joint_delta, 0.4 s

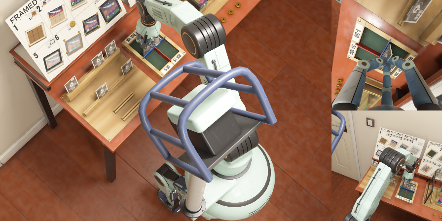R joints 7 29 95 1 50 -17, 485 -67 91, -7 0 -100, 98 16 -7, 0, tips 0 -8 146, 6 4 146, -6 4 146. Torso joints 248. Base. Camera -124 543 1675, 20 -29 -94, -63 -77 10

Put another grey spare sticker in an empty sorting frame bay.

R499513504498481503500t500508495i490494493m511494493 B500500500
